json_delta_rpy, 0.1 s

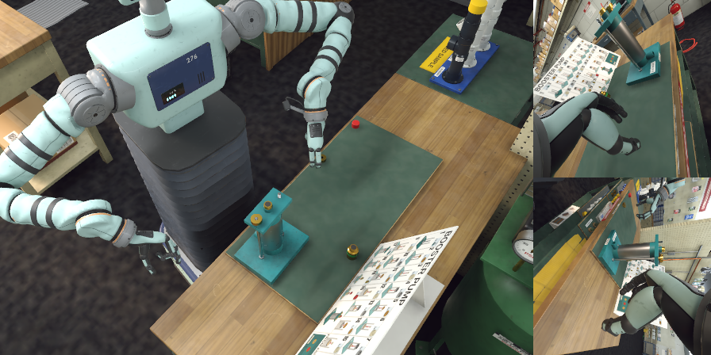R 397 -307 164, 55 -15 -82, 27 96 1, 32, tips 13 8 105, 13 70 106, 5 37 62. L 368 202 117, 0 -1 -100, -82 57 0, 39, tips 13 -13 105, 18 -65 105, 3 -65 105. Base. Camera 949 -385 1144, -48 35 -80, 64 76 -5

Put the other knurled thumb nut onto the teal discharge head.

{"right": {"position": {"x": -0.1, "y": 0.4, "z": 0.1}}, "left": {"position": {"x": -7.3, "y": 17.2, "z": -13.9}, "rotation": {"roll": 0.0, "pitch": 0.0, "yaw": -1.2}, "grip": 0.48}}
